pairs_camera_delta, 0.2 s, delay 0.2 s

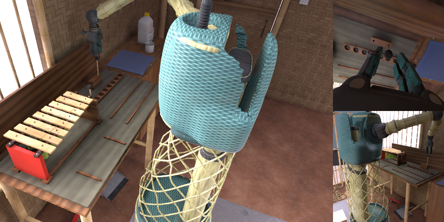R -467 -395 1691, -10 76 64, 33 -58 74, 40. Base. Camera 1084, 10 -76 -64

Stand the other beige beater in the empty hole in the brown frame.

position x=+0 y=+11 z=+9 | base forward=+0 left=+0 turn_left=+0.0
